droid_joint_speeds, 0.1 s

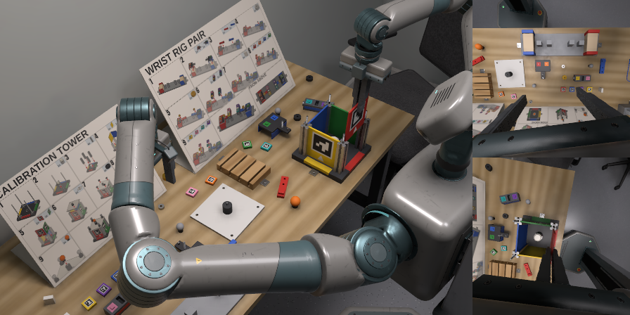R joints 124 48 -100 129 117 -88 -20, 429 -210 233, 0 1 -100, -99 -15 0, 4. L joints 123 62 -103 102 108 -102 56, 541 420 258, 0 0 -100, -29 96 0, 128. Torso joints 607. Base. Camera -248 848 1275, 53 -46 -71, -68 -73 -3

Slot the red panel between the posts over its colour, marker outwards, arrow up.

[-0.23, 0.02, -0.10, 0.16, -0.29, 0.17, 0.10, 1.00, 0.00, -0.01, 0.00, 0.00, 0.00, 0.00, 0.00, 0.00, 0.000, 0.000, 0.000, 0.00]
